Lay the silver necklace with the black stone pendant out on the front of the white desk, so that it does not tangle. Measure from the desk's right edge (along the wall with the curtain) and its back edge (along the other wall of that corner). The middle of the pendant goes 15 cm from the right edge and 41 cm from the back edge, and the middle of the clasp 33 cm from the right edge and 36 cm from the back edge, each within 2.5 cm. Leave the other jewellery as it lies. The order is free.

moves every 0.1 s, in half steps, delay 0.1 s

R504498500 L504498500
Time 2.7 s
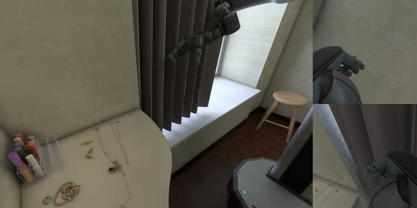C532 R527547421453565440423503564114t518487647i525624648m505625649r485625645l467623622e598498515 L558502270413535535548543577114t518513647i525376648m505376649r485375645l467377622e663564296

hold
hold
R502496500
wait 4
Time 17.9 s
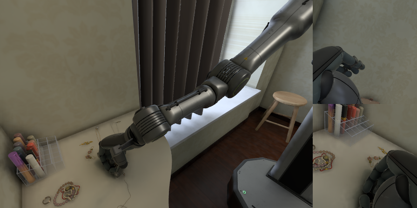C532 R459612325482596477422500562000t521542628i522566629m507552588r488548579l474547571e560551373 L558522270413535535548543577114t518513647i525376648m505376649r485375645l467377622e662584297

Ri500496499m500500496
Rt500502499m500500496r500500496l501500497
Rt500502501i500499501m500500503r500500503l500500502
Rt499504501i500497500
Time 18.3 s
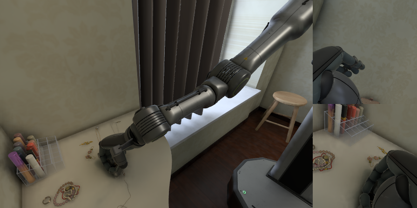C532 R459612325482596477422500562000t521544627i523562629m508551585r488548576l475547568e560551373 L558522270413535535548543577114t518513647i525376648m505376649r485375645l467377622e662584297

Rt500504501
Rt500504500i501496499
Rt500505500
Rt500502500i500499500
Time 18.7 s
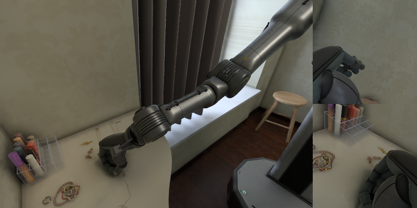C532 R459612325482596477422500562000t521547628i523561630m508551588r488548579l475547570e560551373 L558522270413535535548543577114t518513647i525376648m505376649r485375645l467377622e662584297

Rt500498500i499506500
Rt500493499i498510499
Rt500489500i499511500
Rt500489500i499507500
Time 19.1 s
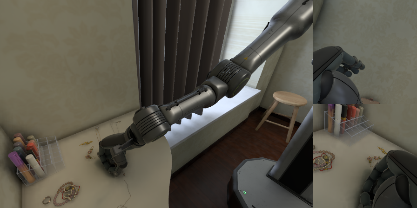C532 R459612325482596477422500562001t521542627i522570630m508552588r488548579l475547571e560551373 L558522270413535535548543577114t518513647i525376648m505376649r485375645l467377622e662584297

Rt500492500
Rt500495500
R506490500t500494500i500504500
R506478502t500494500
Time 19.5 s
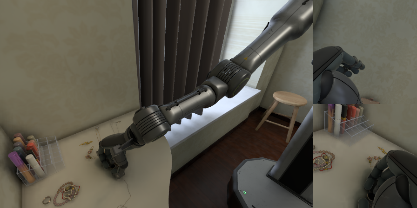C532 R459612325482596477422500562010t521534627i521573630m508552588r488548579l475547571e560551373 L558522270413535535548543577114t518513647i525376648m505376649r485375645l467377622e662584297

R512470505502500498500t500499501
R521468513506500496500t500503501i499502500
R529472516510500493500t500504500
R531476516511500491500
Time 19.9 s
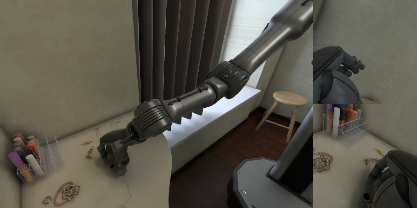C532 R462607327484597480422500562014t521533628i521577630m508552588r488548579l475547571e561554375 L558522270413535535548543577114t518513647i525376648m505376649r485375645l467377622e662584297

R527482512
R517490507506500496500
hold
hold
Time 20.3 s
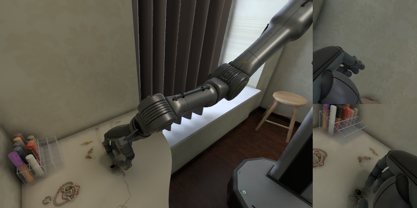C532 R465605328487598484422500562013t521534628i520578630m508552588r488548579l475547571e562555376 L558522270413535535548543577114t518513647i525376648m505376649r485375645l467377622e662584297

R502496500500502500500
R498500500496510504500
R492506499491520509500
R488512497487530513500
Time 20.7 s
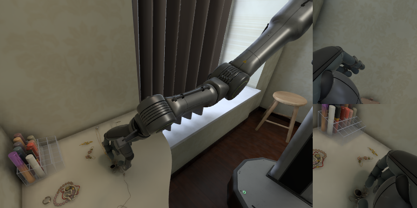C532 R464606328485597483424500565013t521534628i520578630m508552588r488548579l475547571e561555375 L558522270413535535548543577114t518513647i525376648m505376649r485375645l467377622e662584297

R486516495487534515500
R490518497489528513500
R496520496493518509500
R500524500496510504500
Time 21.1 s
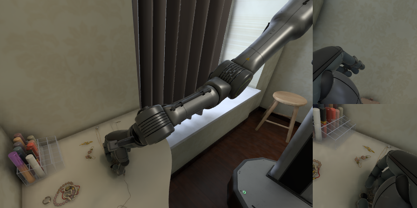C532 R461609327474594479437500578013t521534628i520578630m508552588r488548579l475547571e561551371 L558522270413535535548543577114t518513647i525376648m505376649r485375645l467377622e662584297

R502520500
R504512502
hold
hold
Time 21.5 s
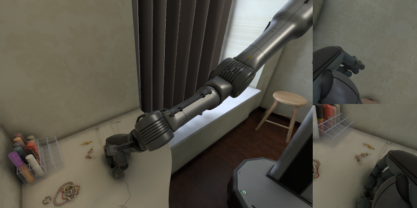C532 R460612327472594479439500580013t521534627i521577629m508552588r488548579l475547571e561549369 L559522270413535535548543577114t518513647i525376648m505376649r485375645l467377622e662584297

Rt499502500i500497500m500500498r500500498l500500499
Ri501496499m500500496r500500496l501500497
Rt500503500
R506498506m500500496r500500496l501501497
R507494508t500502500i500499500m500500496r500500497l500500497
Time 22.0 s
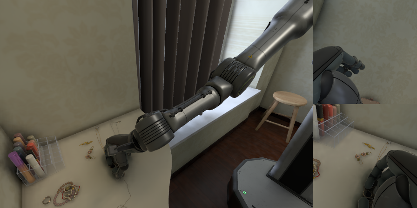C532 R461612327472594479439500579009t521536627i521574628m508552585r488548576l475547568e561548368 L559522270413535535548543577114t518513647i525376648m505376649r485375645l467377622e662584297

R505492508t500502500i500498500m500500496r500500497l500500497
Rt500502500m500500496r500500497l500501497
Rt500502500i500498500m500500497r500501497
Rt499501501i500499501m500500508r500500507l500499507
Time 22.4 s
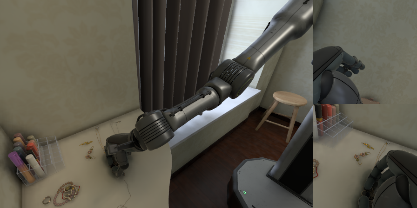C532 R461612327473594479439500579005t521539627i522572628m508552579r489548571l475548564e561550370 L558522270413535535548543577114t518513647i525376648m505376649r485375645l467377622e662584297

Rt499503501i500497501
Rt499503501i500497501l500499506
Rt500504501i500496501
Rt501500500i500499500
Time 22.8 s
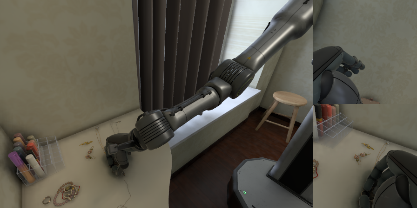C532 R461611327473594479439500579002t520541628i521570630m508551588r489547579l475547571e561550370 L558522270413535535548543577114t518513647i525376648m505376649r485375645l467377622e662584297

Rt501503498i501496498m500500498r500501498l500500498
Rt501504498i501495498m500500496r500500496l501500497
hold
Rm500500496r500500496l501501497
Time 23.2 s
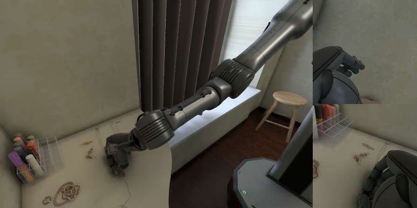C532 R461611328473594479439500579002t521541628i522569630m508552586r489548577l475547569e561550370 L558522270413535535548543577114t518513647i525376648m505376649r485375645l467377622e662584297

Rt500505498i501496498m500500496r500500497l501501497
Rm500500496r500500497
Rm500500496r499500497l500500497
R504496502
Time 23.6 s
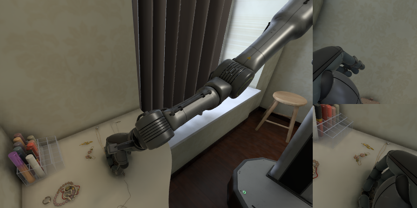C532 R461611328473594479439500579001t521541628i522569630m508552581r489548573l475548566e561550370 L558522270413535535548543577114t518513647i525376648m505376649r485375645l467377622e662584297

R504490502t500504498i500496498m500501498r499501498l500501498
R504482502r500502499l500501499
R504472502t500503499i500497499m500501501l500501500
R504464502m500500502r500501501l500500501
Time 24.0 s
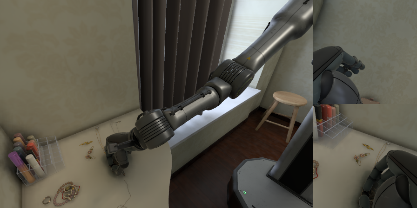C532 R461610328473594479439500579002t520541628i522569630m508552578r488549570l474549563e561550370 L558522270413535535548543577114t518513647i525376648m505376649r485375645l467377622e662584297

R506454502
R506444500m500500502l501499501
R502436500
R498428498502502500500
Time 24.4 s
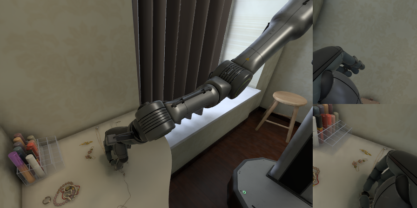C532 R461604328473594479439500579002t520541628i522569630m508552580r488549571l474548564e561551372 L558522270413535535548543577114t518513647i525376648m505376649r485375645l467377622e662584297

R494420498502504502500
R494412496
R494404498502504504500
R496398498502504506500
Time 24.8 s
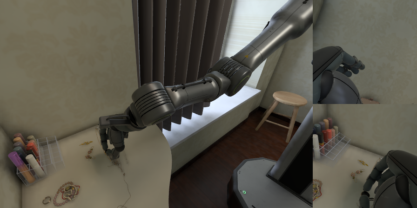C532 R460588327471594480441499580002t520541628i522569630m508553580r488549571l475548565e558547371 L558522270413535535548543577114t518513647i525376648m505376649r485375645l467377622e662584297

R500392496501504508500
R506392494499504508500
R514392495497504510500t501504498i501497498r500500501
R520394495495504512500i501496498r500501500
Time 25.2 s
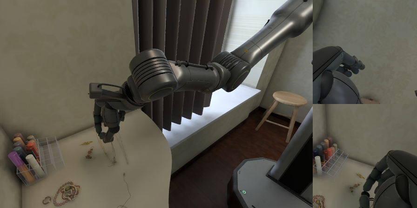C532 R459572327467593481443496582002t520541628i522569630m508553580r488549571l475548565e556543370 L558522270413535535548543577114t518513647i525376648m505376649r485375645l467377622e662584297

R526404494493506515500t501505498m500500499r500501499l500500499
R532414494491506513500m500500498r500501498l500501499
R539428489489506511500m500500497l500501498
R547440487489504511500r500500498
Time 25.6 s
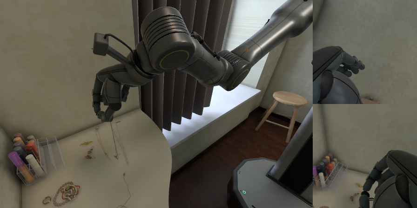C532 R463553325459588478446496584002t521541628i522569630m508553579r488550570l474548564e556543370 L558522270413535535548543577114t518513647i525376648m505376649r485375645l467377622e662584297

R555456484489504509500
R563468482490504507500
R567482481490506505500
R569494479490506503500
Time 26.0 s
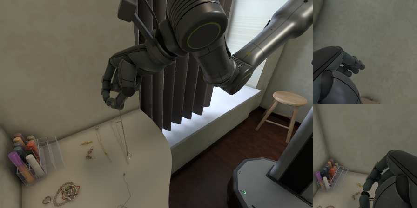C532 R471546323454585474448498585002t521541628i522569630m508553577r488550569l474549562e559546369 L558522270413535535548543577114t518513647i525376648m505376649r485375645l467377622e662584297

R565502479490506501500
R559506480490504501500
R551510486490504501500
R541510489492504501500
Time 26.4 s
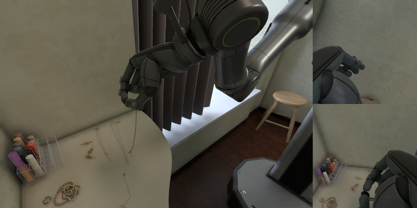C532 R483546319452582469451504587002t521541628i522569630m508553577r488550569l474549562e566553365 L558522270413535535548543577114t518513647i525376648m505376649r485375645l467377622e662584297

R532506492492506501500
R526504492494506498500t500503498i500497498m500500501r499500501l501500501
R518502495m500500502r500500502
Rl501499502
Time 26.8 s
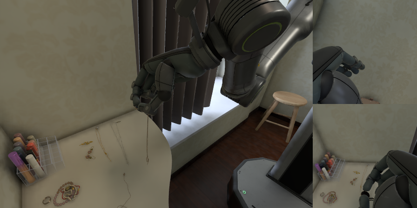C532 R488547317450580467454508588002t520541628i522569630m508553578r488550569l474549563e569555364 L558522270413535535548543577114t518513647i525376648m505376649r485375645l467377622e662584297

Rm500500502r500500502
R502498502
hold
hold
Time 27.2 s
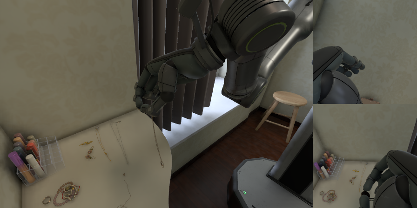C532 R489547317451581467454508589002t520541628i522569630m508552580r488550571l475548565e569555364 L558522270413535535548543577114t518513647i525376648m505376649r485375645l467377622e662584297

hold
hold
hold
hold
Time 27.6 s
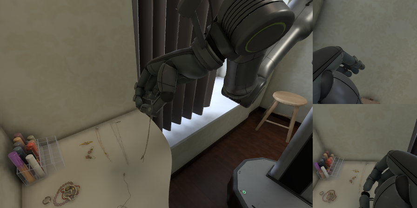C532 R488547317451581467454508589002t520541628i522569630m508552580r488550572l475548565e569555364 L558522270413535535548543577114t518513647i525376648m505376649r485375645l467377622e662584297

hold
hold
hold
hold
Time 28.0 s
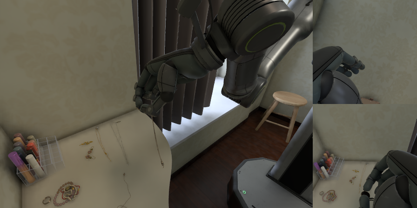C532 R488547317451581467454508589002t520541628i522569630m508552580r488550572l475548565e569555364 L558522270413535535548543577114t518513647i525376648m505376649r485375645l467377622e662584297

hold
hold
hold
hold
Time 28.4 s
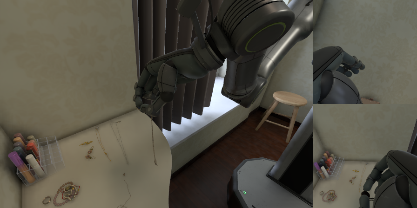C532 R488547317451581467454508589002t520541628i522569630m508552580r488550572l475548565e569555364 L558522270413535535548543577114t518513647i525376648m505376649r485375645l467377622e662584297

hold
hold
hold
hold
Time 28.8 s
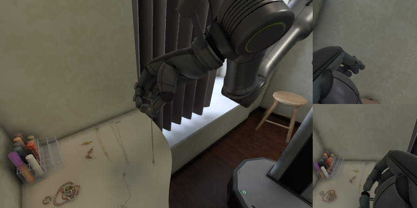C532 R488547317451581467454508589002t520541628i522569630m508552580r488550572l475548565e569555364 L558522270413535535548543577114t518513647i525376648m505376649r485375645l467377622e662584297

hold
hold
hold
hold
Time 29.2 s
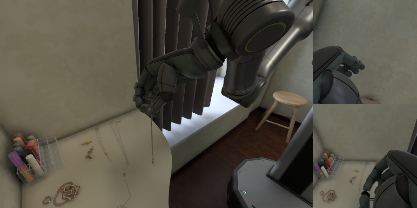C532 R488547317451581467454508589002t520541628i522569630m508552580r488550572l475548565e569555364 L558522270413535535548543577114t518513647i525376648m505376649r485375645l467377622e662584297

hold
hold
hold
hold
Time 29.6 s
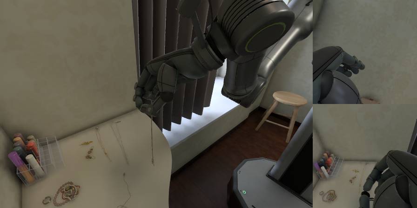C532 R488547317451581467454508589002t520541628i522569630m508552580r488550572l475548565e569555364 L558522270413535535548543577114t518513647i525376648m505376649r485375645l467377622e662584297

hold
R504508506500502500500
R507518510498504500500
R511534513498506498500
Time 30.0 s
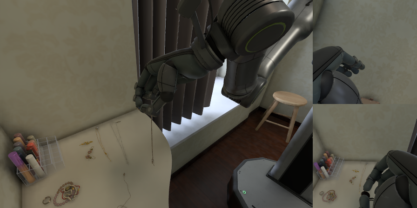C532 R488548318451581467455508589002t520541628i522569630m508552580r488550572l475548565e569555364 L558522270413535535548543577114t518513647i525376648m505376649r485375645l467377622e662584297

R513542517498506498500
R515552521500506496500
R516558523500504496500
R514562527500504496500
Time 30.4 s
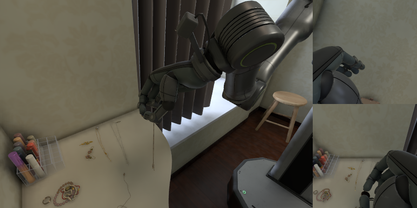C532 R490556321451581468458510590002t520541628i522569630m508552580r488550572l475548565e573562367 L558522270413535535548543577114t518513647i525376648m505376649r485375645l467377622e662584297

R508564534502506496500
R501566544504506496500
R494568555506506496500
R486572565508506495500
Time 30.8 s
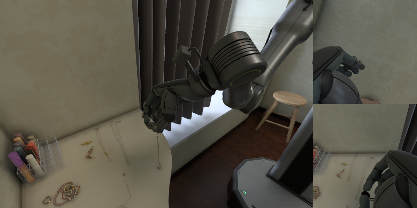C532 R491567326452582470461510591002t520541628i522569630m508552580r488550572l475548565e575567371 L558522270413535535548543577114t518513647i525376648m505376649r485375645l467377622e662584297

R483572573508506497500
R479572576510506497500
R479572578510504495500
R477572578510504493500
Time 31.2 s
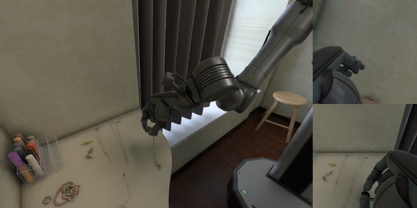C532 R488582340453585477465506593002t520541628i522569630m508552580r488550572l475548565e576574383 L558522270413535535548543577114t518513647i525376648m505376649r485375645l467377622e662584297

R477574578510504493500
R477574576509506491500
R479572576509506491500
R479566572507504489500
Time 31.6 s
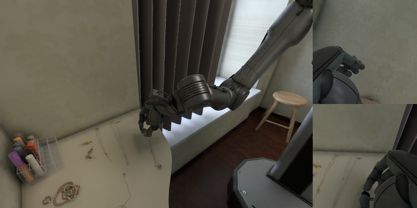C532 R484594352456588482467502594002t520541628i522569630m508552580r488550572l475548565e575576391 L558522270413535535548543577114t518513647i525376648m505376649r485375645l467377622e662584297

R483562567507504487500t501504499
R484550557507502487500t501505498r500500499
R487538547505502488500i501496498m500500499r500500498l500501499
R491526537503502490500t501505498m500500498l500501498
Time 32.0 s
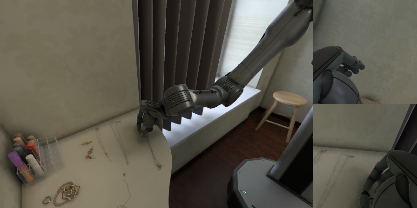C532 R480606365462592488469500595002t520541628i522569630m508552580r488550571l475548565e573577399 L558522270413535535548543577114t518513647i525376648m505376649r485375645l467377622e662584297

R494516528501502492500
R495510520502500496500t500503499i500497499
R497504516m500500501r500500501l500499501
R501502508m500500502l500499502
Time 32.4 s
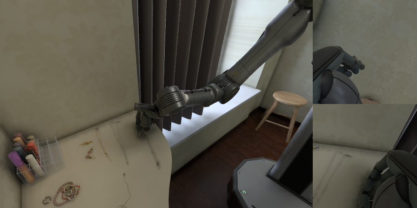C532 R478611371467594490470500595002t520541628i522569630m508552578r488550570l474549563e571576403 L558522270413535535548543577114t518513647i525376648m505376649r485375645l467377622e662584297

R502498504r500500502
hold
hold
hold
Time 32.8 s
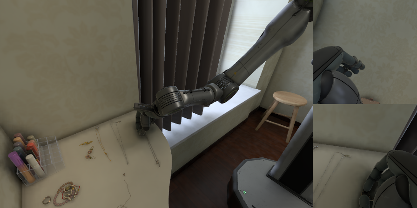C532 R478611372467594490470500595002t520541628i522569630m508552580r488550571l474548565e571576403 L558522270413535535548543577114t518513647i525376648m505376649r485375645l467377622e663584297

hold
hold
hold
hold
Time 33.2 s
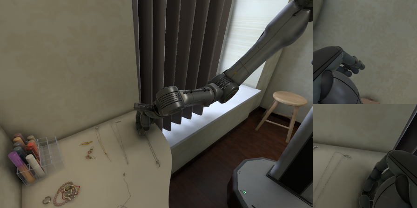C532 R478611372467594490470500595002t520541628i522569630m508552580r488550572l474548565e571576403 L558522270413535535548543577114t518513647i525376648m505376649r485375645l467377622e663584297

hold
hold
hold
hold
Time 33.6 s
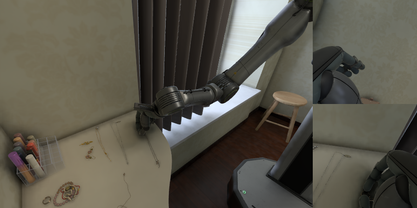C532 R478611372467594490470500595002t520541628i522569630m508552580r488550572l474548565e571576403 L558522270413535535548543577114t518513647i525376648m505376649r485375645l467377622e662584297

hold
hold
hold
hold
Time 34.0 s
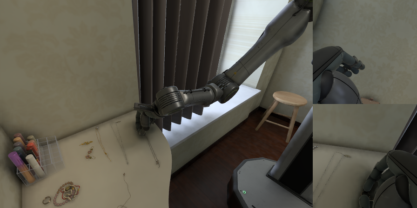C532 R478611372467594490470500595002t520541628i522569630m508552580r488550572l474548565e571576403 L558522270413535535548543577114t518513647i525376648m505376649r485375645l467377622e662584297

hold
hold
hold
hold
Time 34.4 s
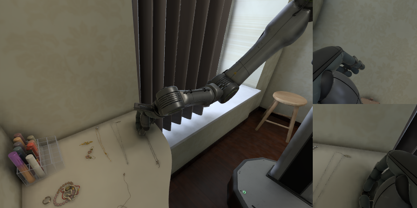C532 R478611372467594490470500595002t520541628i522569630m508552580r488550572l474548565e571576403 L558522270413535535548543577114t518513647i525376648m505376649r485375645l467377622e662584297

hold
hold
hold
hold
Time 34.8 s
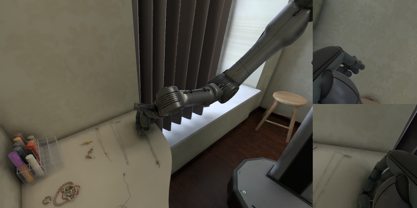C532 R478611372467594490470500595002t520541628i522569630m508552580r488550572l474548565e571576403 L558522270413535535548543577114t518513647i525376648m505376649r485375645l467377622e662584297

hold
hold
hold
hold
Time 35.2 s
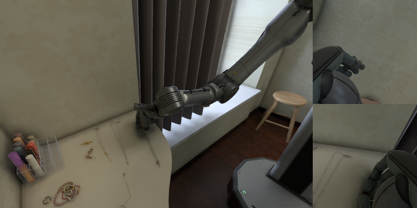C532 R478611372467594490470500595002t520541628i522569630m508552580r488550572l474548565e571576403 L558522270413535535548543577114t518513647i525376648m505376649r485375645l467377622e662584297

hold
hold
hold
hold
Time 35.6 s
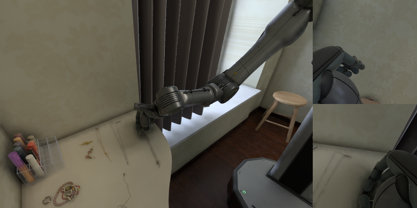C532 R478611372467594490470500595002t520541628i522569630m508552580r488550572l474548565e571576403 L558522270413535535548543577114t518513647i525376648m505376649r485375645l467377622e662584297

hold
hold
hold
hold
